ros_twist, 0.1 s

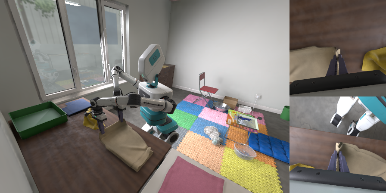R 356 -37 814, -5 11 -99, -41 90 12, 8. L 538 50 815, -4 11 -99, 41 -90 -12, 8. Base. Camera 614 864 1478, -44 -80 -41, -88 47 3

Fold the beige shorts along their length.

right_twist: {linear: {x: -0.021, y: 0.056, z: 0.087}, angular: {x: -0.09, y: -0.01, z: -0.01}}
right_gripper: {position: 0.004}
left_twist: {linear: {x: -0.022, y: 0.058, z: 0.082}, angular: {x: -0.13, y: 0.02, z: -0.01}}
left_gripper: {position: 0.005}
cmd_vel: {linear: {x: 0.000, y: 0.000}, angular: {z: 0.00}}
